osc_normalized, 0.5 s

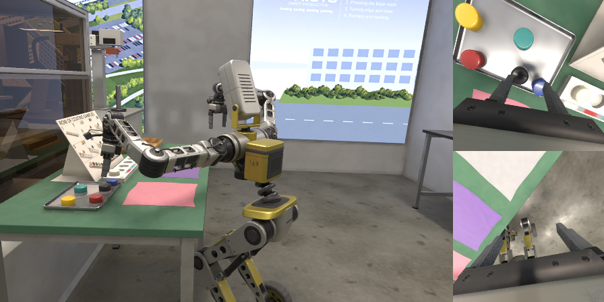R 352 -197 204, 0 0 -100, 0 -100 0, 110. L 357 512 86, 13 14 -98, 76 -65 0, 61. Base. Camera -725 1208 460, 57 -79 -22, -81 -59 5

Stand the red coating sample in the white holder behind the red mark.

[0.000, 0.000, 0.000, 0.000, 0.000, 0.000, -1.00, -0.469, 0.497, -0.018, 0.014, -0.012, 0.381, -0.12, 0.000, 0.000, 0.000]
